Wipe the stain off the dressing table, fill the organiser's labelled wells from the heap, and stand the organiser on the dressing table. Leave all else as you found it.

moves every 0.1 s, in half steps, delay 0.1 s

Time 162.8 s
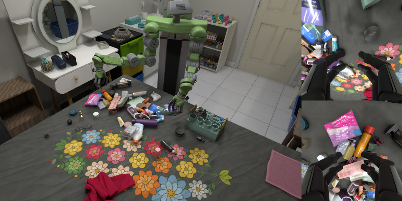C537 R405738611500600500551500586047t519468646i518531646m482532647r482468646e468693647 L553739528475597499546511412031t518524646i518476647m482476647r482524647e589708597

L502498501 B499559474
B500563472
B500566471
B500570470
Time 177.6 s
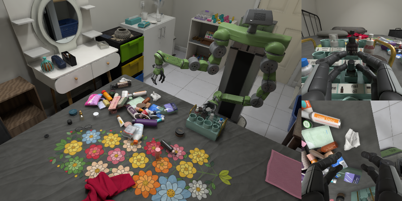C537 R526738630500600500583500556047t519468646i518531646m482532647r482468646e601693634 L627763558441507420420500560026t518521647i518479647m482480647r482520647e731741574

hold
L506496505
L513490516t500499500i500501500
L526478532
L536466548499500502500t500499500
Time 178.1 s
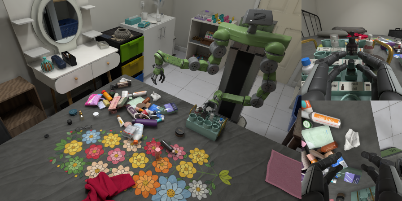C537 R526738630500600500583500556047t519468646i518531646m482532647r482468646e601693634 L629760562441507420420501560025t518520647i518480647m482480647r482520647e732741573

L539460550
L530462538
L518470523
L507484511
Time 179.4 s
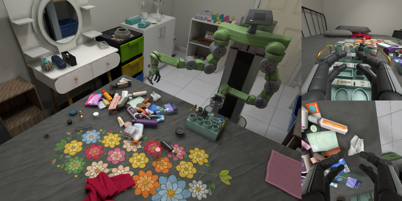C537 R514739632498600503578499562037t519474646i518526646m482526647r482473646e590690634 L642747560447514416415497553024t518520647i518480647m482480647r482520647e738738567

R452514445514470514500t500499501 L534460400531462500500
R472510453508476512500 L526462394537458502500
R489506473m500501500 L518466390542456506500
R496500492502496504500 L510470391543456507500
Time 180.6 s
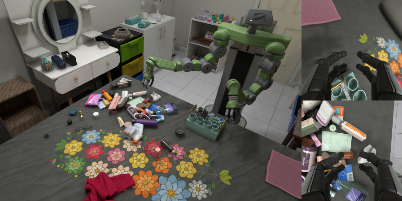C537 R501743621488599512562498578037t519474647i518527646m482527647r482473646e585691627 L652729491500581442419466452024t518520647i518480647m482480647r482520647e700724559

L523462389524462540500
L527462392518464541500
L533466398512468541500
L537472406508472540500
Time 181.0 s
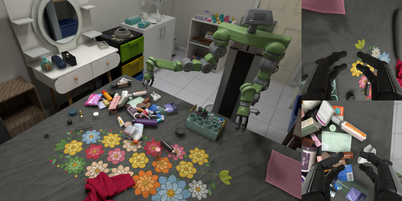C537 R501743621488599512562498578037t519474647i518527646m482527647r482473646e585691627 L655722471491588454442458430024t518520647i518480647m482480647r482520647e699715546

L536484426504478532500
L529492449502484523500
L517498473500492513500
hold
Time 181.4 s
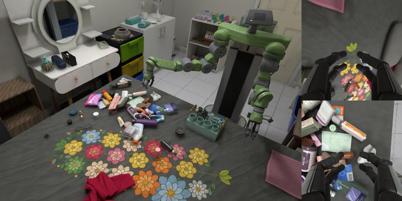C537 R501743621488599512562498578037t519474647i518527646m482527647r482473646e585691627 L661719455479587456465451420024t518520647i518480647m482480647r482520647e703712536

hold
Re498498499 Le497506495
hold
hold
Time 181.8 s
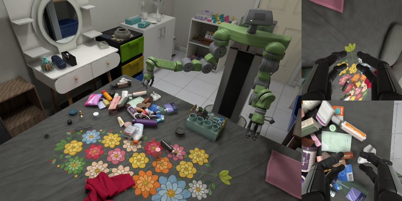C537 R501743621488599512562498578037t519474647i518527646m482527647r482473646e585691627 L662719454477587456467450420024t518520647i518480647m482480647r482520647e703712536

hold
B500497501
B500492503
B500486505
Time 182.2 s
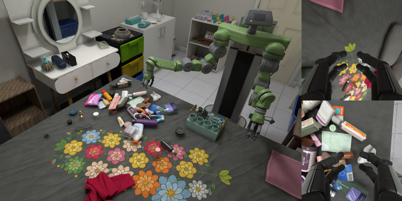C537 R501743621488598512562498578037t519474647i518527646m482527647r482473646e584691627 L662719454477587456467450420024t518520647i518480647m482480647r482520647e703713536

B500481507
B499476509
B499470511
B499465513
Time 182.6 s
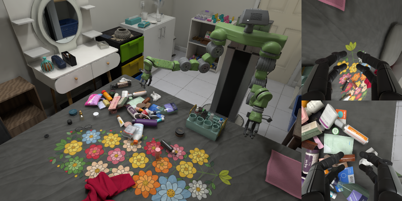C537 R495743622487598512561498579037t519474647i518527646m482527647r482473646e579691629 L659719458478587455468450419024t518520647i518480647m482480647r482520647e699713540

B500460515
B500456517
B499451518
B499447519
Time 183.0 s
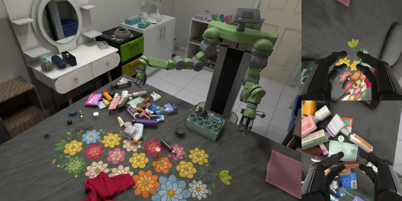C537 R483743623487598511558498582037t519474647i518527646m482527647r482473646e566691634 L653719466480587454472450418024t518520647i518480647m482480647r482520647e690713550

B499443521
B500439523
B500437524
B500434524
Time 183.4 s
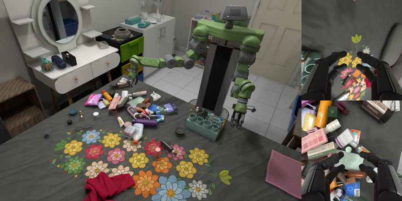C537 R465743625486598511552498585037t519474647i518527646m482527647r482473646e546691640 L644719478483587453477450416024t518520647i518480647m482480647r482520647e675713564

B499432525
B499430526
B500428527
B500427527
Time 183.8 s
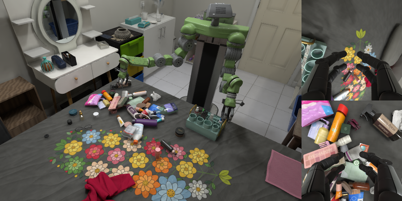C537 R439743624485598509545498589037t519474647i518527646m482527647r482473646e517691647 L630719493487587452484450415024t518520647i518480647m482480647r482520647e652713583

B500426527
B500426528
B500427528
B500428527
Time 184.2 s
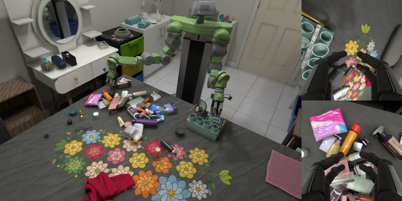C537 R418743622485599508539498592037t519474647i518527646m482527647r482473646e497691650 L618719505490587451490450414024t518520647i518480647m482480647r482520647e636713594

R503496500 B499429526
B499431526
B500432525
B500434525
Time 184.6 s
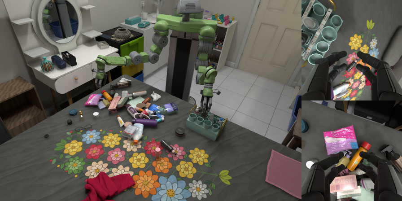C537 R392743618484599507531498595037t519474647i518527646m482527647r482473646e465691652 L602719518494587450497450413024t518520647i518480647m482480647r482520647e609713610

B500437523
B499441522
B499444521
B499448520
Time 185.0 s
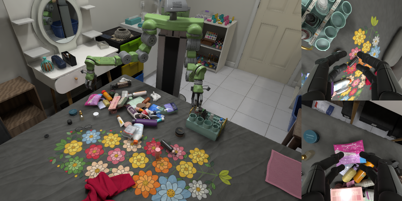C537 R374743613484599506525498597037t519474647i518527646m482527647r482473646e449691652 L589719526497587450502450413024t518520647i518480647m482480647r482520647e594713618

B500452518
B500456516
B500461514
B499466512
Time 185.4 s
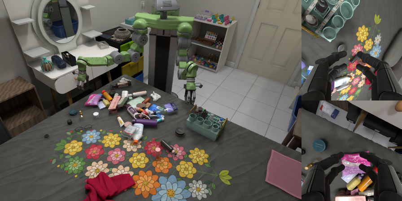C537 R358743608484599505519498598037t519474647i518527646m482527647r482473646e428691651 L577719534500587450508450414024t518520647i518480647m482480647r482520647e575713626

B499471511
B499477509
B500483507
B500488504
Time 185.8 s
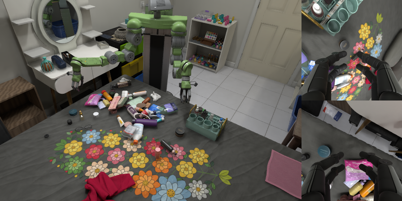C537 R349743605484599505516498599037t519474647i518527646m482527647r482473646e419691650 L571719537502587450510450414024t518520647i518480647m482480647r482520647e567713629

B500493503
hold
hold
hold
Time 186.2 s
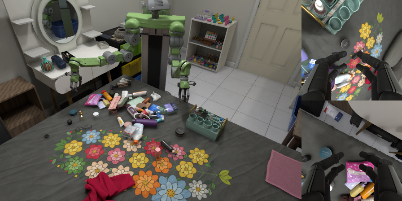C537 R348743604483599504516498599037t519474647i518527646m482527647r482473646e417691650 L570719538502587450511450414024t518520647i518480647m482480647r482520647e566713629

hold
hold
R507502485500494503500
R518506466501486508500
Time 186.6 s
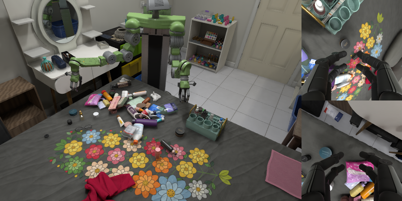C537 R348743604483599504516498599037t519474647i518527646m482527647r482473646e417691650 L570719538502587450511450414024t518520647i518480647m482480647r482520647e566713629

R530510442500478513500
R537516424499470517500
R542518412499466520500
R546522408498464522500
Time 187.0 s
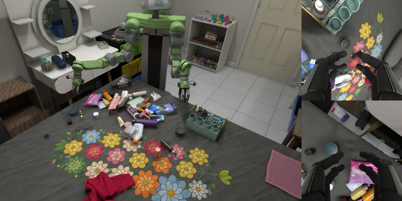C537 R352745593475597502501499600037t519474647i518527646m482527647r482473646e422694646 L570719538502587450511450414024t518520647i518480647m482480647r482520647e566713629

R547520403495462522500
R545522405493462520500
R543520408492464519500
R539518415490468518500
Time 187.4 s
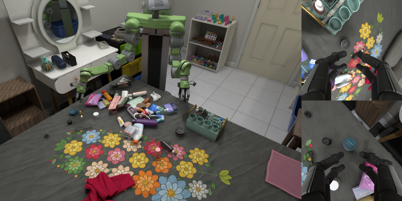C537 R361750572462592492475498597037t519474647i518527646m482527647r482473646e430699640 L570719538502587450511450414024t518520647i518480647m482480647r482520647e566713629

R531512435491474514500
R522508455492482509500
R511504478495490506500
hold
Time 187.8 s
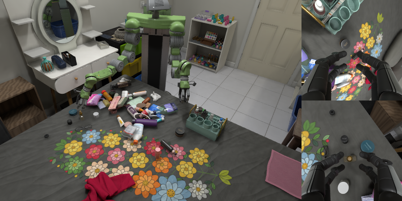C537 R367754557455587479457500590037t519474647i518527646m482527647r482473646e435703637 L570719538502587450511450414024t518520647i518480647m482480647r482520647e566713629

hold
hold
hold
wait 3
R497508500500496500500
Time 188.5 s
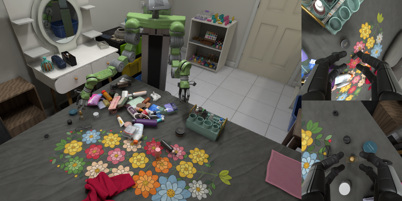C537 R367754556455586478456500590037t519474647i518527646m482527647r482473646e435703637 L570719538502587450511450414024t518520647i518480647m482480647r482520647e566713629

R493522499500494500500
R487538497501492498500
R485548493498492499500
R485550493498494499500
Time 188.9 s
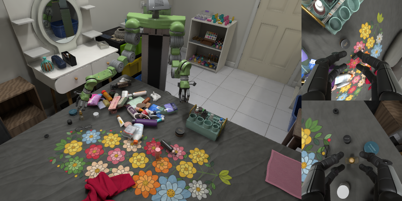C537 R365760555456587476452500588037t519474647i518527646m482527647r482473646e433704636 L570719538502587450511450414024t518520647i518480647m482480647r482520647e566713629

R487546494
R488534495
R493526496
R498512499
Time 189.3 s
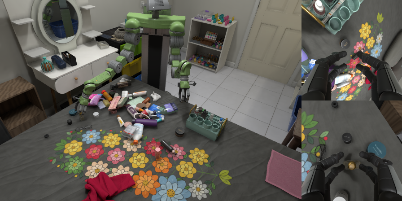C537 R363769554457587475450500587037t519474647i518527646m482527647r482473646e430705634 L570719538502587450511450414024t518520647i518480647m482480647r482520647e566713629

hold
hold
hold
Rt500503500i500498500m500497500r500502500
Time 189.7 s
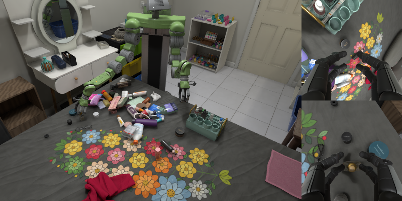C537 R363770554457587475450501587037t519474647i518527646m482527647r482473646e430705634 L570719538502587450511450414024t518520647i518480647m482480647r482520647e566713629

Rt500506500i500496500m500495500r500504500
Rr500504500
Rt500506500i500496500m500495500r500504500
Rt500506500i500496500m500495500r500504500
Rt500506500i500496500m500495500r500504500
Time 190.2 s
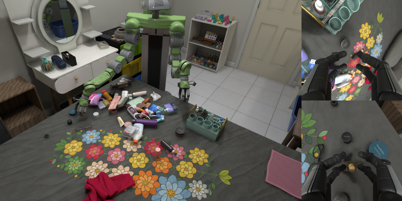C537 R362770554457587475450500587027t519480647i518523646m482522647r482477646e430705634 L570719538502587450511450414024t518520647i518480647m482480647r482520647e566713629

Rt500506500i500496500m500495500r500504500
Rt500506500i500496501m500499500r500504501
Rt500506500i500496501m500501500r500500501
Rt500506500i500495500r500499500
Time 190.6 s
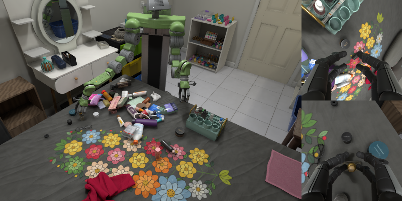C537 R362770554457587475450501587014t519489647i518518647m482519647r482481647e430705634 L570719538502587450511450414024t518520647i518480647m482480647r482520647e566713629

Rt500506500i500494500
Ri500494500
Rt500503500i500494500
Ri500494500
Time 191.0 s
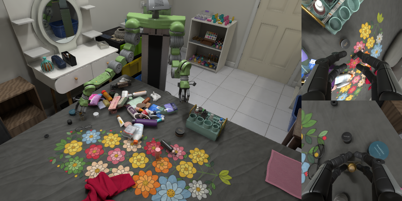C537 R362770554457587475450500587002t519495647i518513647m482520647r482480647e430705634 L570719538502587450511450414024t518520647i518480647m482480647r482520647e566713629

Ri500494500
Rt500502499i500496498m500496499r500503499
R500496503t500509496i500488494m500487496r500513496
R500488503t500501499i500496499m500495500r500505500
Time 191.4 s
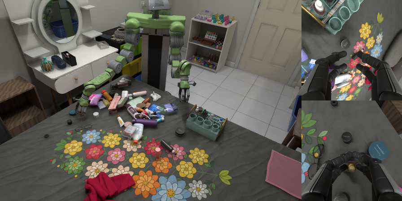C537 R362770554457587475450500587000t519496647i518508647m482518647r482481646e430705634 L570719538502587450511450414024t518520647i518480647m482480647r482520647e566713629

R500474500t500503498i500495498m500497499r500503499
R500450500t500504498i500493497m500495498r500504498
R502436501i500493497
R502442501t500504498i500494497m500495498
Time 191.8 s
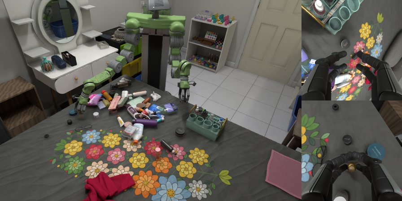C537 R362764554457587475450501587000t519495647i518508647m482518647r482481646e431704634 L570719538502587450511450414024t518520647i518480647m482480647r482520647e566713629

R502458501
R502476501i500495498r500505499
hold
hold
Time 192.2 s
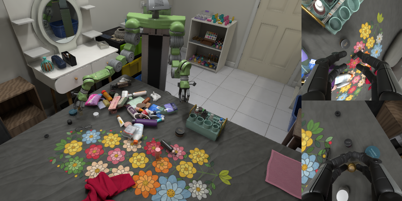C537 R362756554457587475450501587000t519496646i518508647m482517647r482481646e431701635 L570719538502587450511450414024t518520647i518480647m482480647r482520647e566713629

hold
Rt500503498
hold
Ri500495498
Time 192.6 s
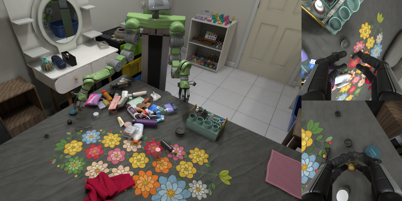C537 R362756554457587475450500587000t519495646i518508647m482517647r482481647e431701635 L570719538502587450511450414024t518520647i518480647m482480647r482520647e566713629

hold
Rt500503499
hold
R510490501i500496498
